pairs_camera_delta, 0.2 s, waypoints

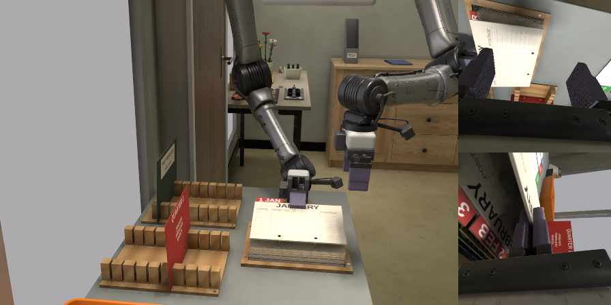R 166 132 1189, -13 46 -88, -2 -89 -46, 3. L 264 47 1027, 0 94 33, -12 32 -94, 94. Camera 593, 0 -95 -32

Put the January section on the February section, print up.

R: position x=+0 y=+9 z=+3 rotation rx=-0.1 ry=-0.1 rz=+0.0 grip=+1
